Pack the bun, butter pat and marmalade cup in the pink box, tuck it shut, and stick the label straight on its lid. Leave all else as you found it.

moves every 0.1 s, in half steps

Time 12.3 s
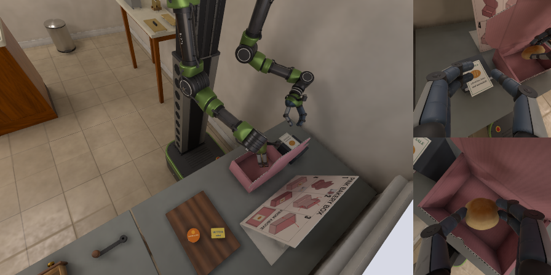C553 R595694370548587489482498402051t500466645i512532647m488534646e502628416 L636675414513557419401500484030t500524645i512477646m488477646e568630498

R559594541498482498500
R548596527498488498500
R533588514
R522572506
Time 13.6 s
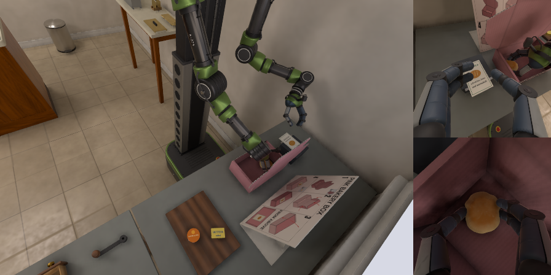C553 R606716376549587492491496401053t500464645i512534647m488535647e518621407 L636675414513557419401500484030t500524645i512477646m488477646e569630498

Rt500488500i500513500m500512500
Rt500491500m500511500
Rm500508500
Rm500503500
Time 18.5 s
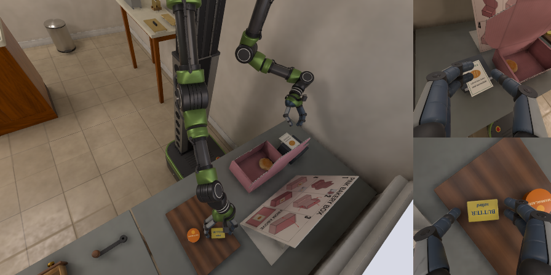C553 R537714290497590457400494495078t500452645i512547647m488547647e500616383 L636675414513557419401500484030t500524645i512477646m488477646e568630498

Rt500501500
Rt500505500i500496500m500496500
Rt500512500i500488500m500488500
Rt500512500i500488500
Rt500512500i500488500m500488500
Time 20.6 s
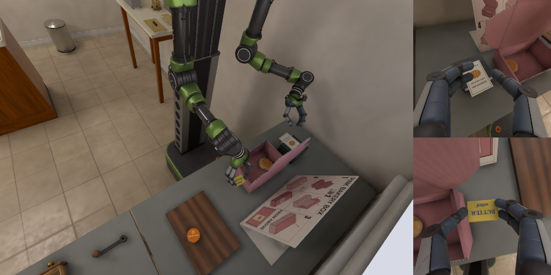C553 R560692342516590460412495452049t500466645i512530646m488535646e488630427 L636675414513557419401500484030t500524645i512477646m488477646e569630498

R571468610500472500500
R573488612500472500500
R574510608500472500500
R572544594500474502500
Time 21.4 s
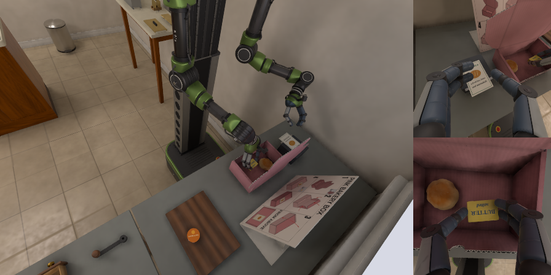C553 R582708369524590465428492431049t500466645i512530646m488535646e490630428 L636675414513557419401500484030t500524645i512477646m488477646e569630498

R516586497
R506552497
R502524498
R498506500
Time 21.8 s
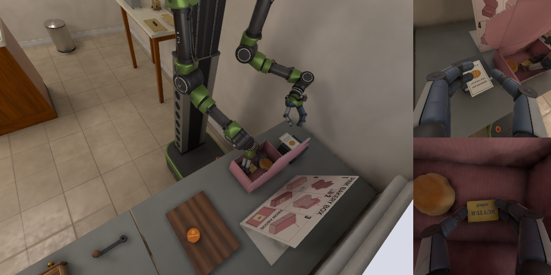C553 R584716368524590465428493431049t500466645i512530646m488535646e495630424 L636675414513557419401500484030t500524645i512477646m488477646e569630498

hold
hold
hold
Rt500503500i500499500m500496500
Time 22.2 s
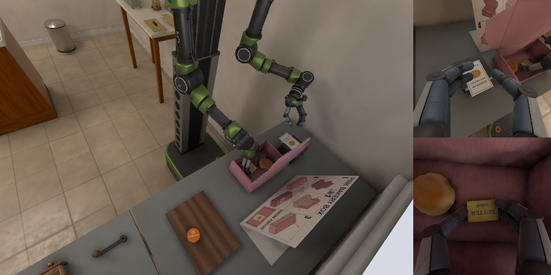C553 R584716368525590465428493431049t500466645i512530646m488535647e495630424 L636675414513557419401500484030t500524645i512477646m488477646e569630498

Rt500501500i500500501m500500501
Rt500498500i500502500m500502500
Rt500497500i500503500m500503500
Rt500496500i500505500m500504499
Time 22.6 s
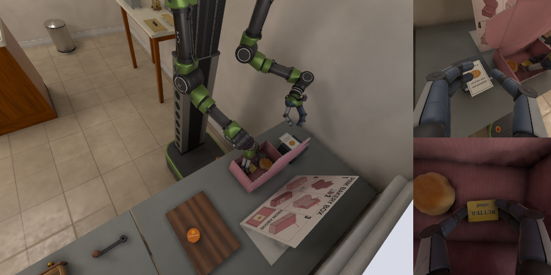C553 R584717368525590465428493431053t500464645i512531646m488537647e495630424 L636675414513557419401500484030t500524645i512477646m488477646e569630498

Rt500494500i500511500m500506499
Ri500512500m500503499
Rt500496500i500507500m500501500
Rt500497500
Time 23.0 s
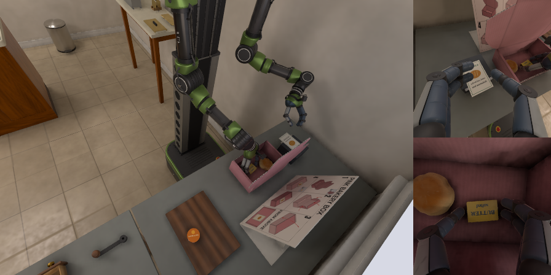C553 R584717368525590465428493431066t500459645i512541646m488541646e495630424 L636675414513557419401500484030t500524645i512477646m488477646e569630498

Rt500497501i500500501
R496486501t500499500
R493462504i500499500
R487432505t500501500i500499500
R481406506500502500500
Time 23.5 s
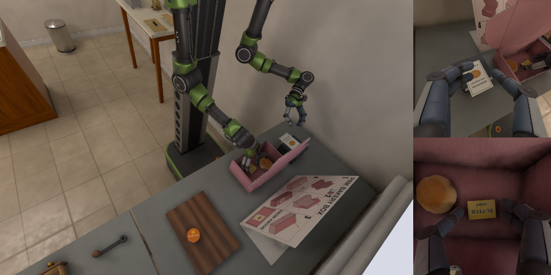C553 R583711369525590465428493431066t500458645i512541647m488541646e492630426 L636675414513557419401500484030t500524645i512477646m488477646e569630498

R473392495500508500500
R462390475500514500500
R451410447498520500500
R441444418498524500500
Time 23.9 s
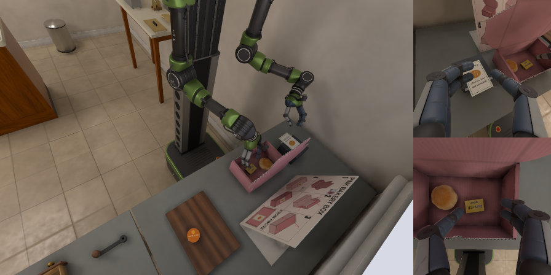C553 R577694365523590463424493436066t500458645i512541647m488541646e487630430 L636675415513557419401500484030t500524645i512477646m488477646e569630498

R431478399498526500500
R424498393498526500500
R416504394498524500500
R412506397496524499500
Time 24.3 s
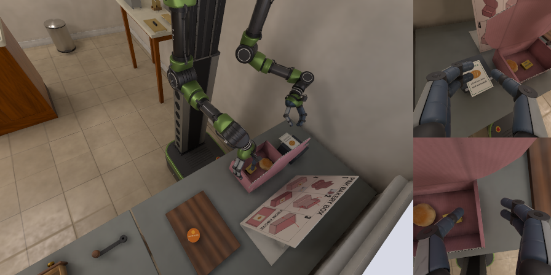C553 R567691350518590460416493446066t500458645i512541647m488541646e488630428 L636675414513557419401500484030t500524645i512477646m488477646e569630498

R407504400496524499500
R406504404496522499500
R404502405496522501500
R404500405496522501500
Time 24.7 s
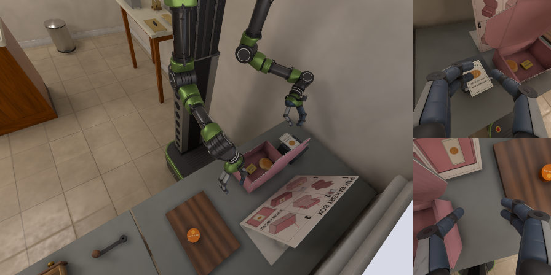C553 R551692332513589457410493458066t500458645i512541647m488541646e489630425 L636675414513557419401500484030t500524645i512477646m488477646e569630498

R404502405496522501500
R404500405494522499500
R404502407494524499500
R402502405494526501500
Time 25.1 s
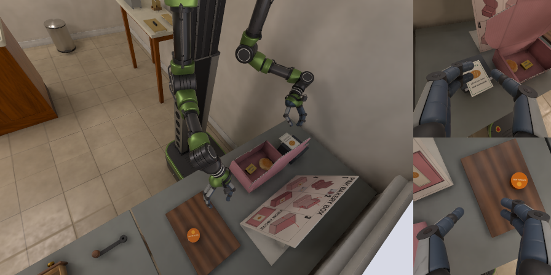C553 R532693314507588453404493472066t500458645i512541647m488541646e489629417 L636675414513557419401500484030t500524645i512477646m488477646e569630498

R404508407494526501500
R406514406494526501500
R418522416496522501500
R440532432496518501500
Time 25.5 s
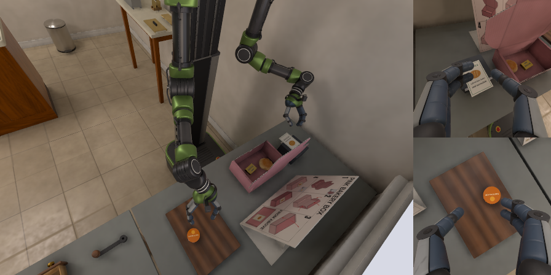C553 R516695297500587450401492486066t500458645i512541647m488541646e489627407 L636675414513557419401500484030t500524645i512477646m488477646e569630498

R463530456
R482520479
hold
hold
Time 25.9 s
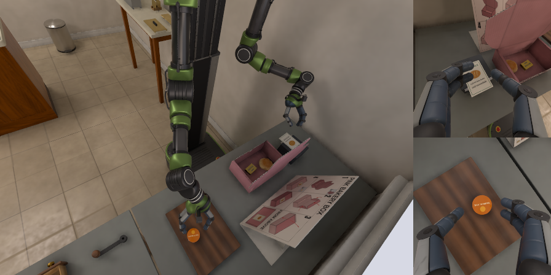C553 R511699291498586449401492491066t500458645i512541647m488541646e488625401 L636675414513557419401500484030t500524645i512477646m488477646e568630498

hold
hold
R499518496t500496500i500504500m500504500
R500540492
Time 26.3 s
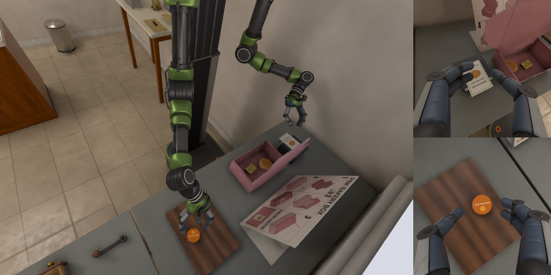C553 R511699292497586449401492491066t500458645i512541647m488541646e488625401 L636675414513557419401500484030t500524645i512477646m488477646e569630498

R499556486
R499560486
R498554488t500499500
R498546492
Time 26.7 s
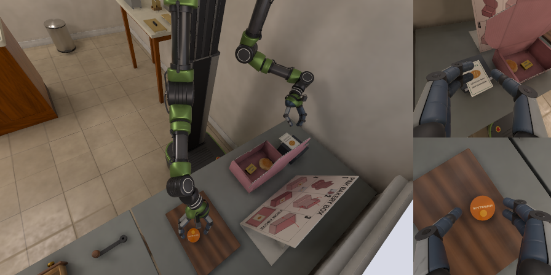C553 R512709289497586449401492491073t500455645i512544647m488544646e489622393 L636675414513557419401500484030t500524645i512477646m488477646e569630498

R499528496
hold
hold
hold
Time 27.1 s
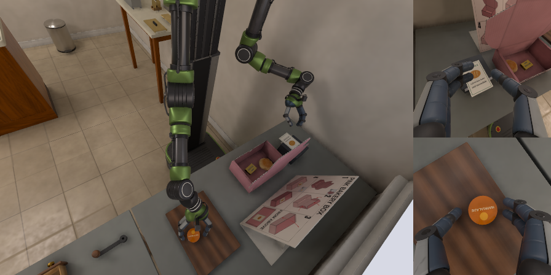C553 R511714288497586449401492491073t500454645i512544647m488544646e489621389 L636675414513557419401500484030t500524645i512477646m488477646e568630498

hold
Rt500509500i500492500m500491500
Rt500512500i500488500m500488500
Rt500512500i500488500m500488500
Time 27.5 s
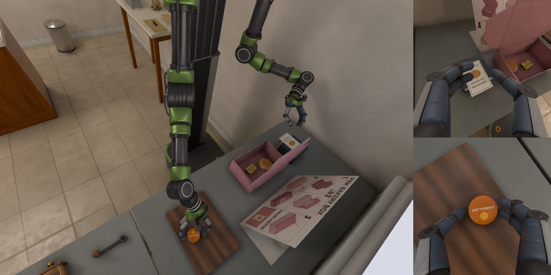C553 R511714288498586449401492491057t500462645i512537647m488536647e489621389 L636675414513557419401500484030t500524645i512477646m488477646e568630498

Rt500512500i500488500m500488500
Rt500503500i500498500m500498500
Rt500506499i500496499m500496499
Rt500506499i500497499m500495499
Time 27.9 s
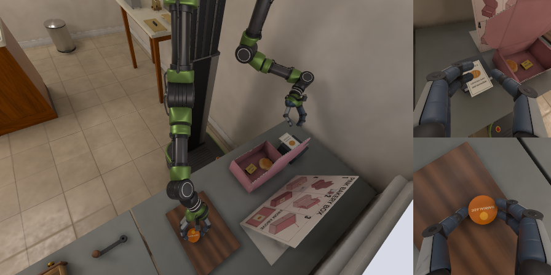C553 R511714288497586449401492491047t500468646i512531647m488532647e489621389 L636675414513557419401500484030t500524645i512477646m488477646e568630498

Rt500507499i500495499m500493499
R503484506t500506499m500493499
R513458514500498500500t500506499m500492499
R532442537502494500500m500491499
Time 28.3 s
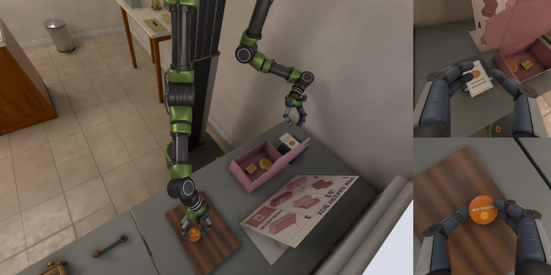C553 R513710289498586449401492490043t500470645i512527646m488532647e489622392 L636675414513557419401500484030t500524645i512477646m488477646e568630498

R557444564504490499500t500506499
R576458587504488499500
R589472599504486499500
R591478602502486500500
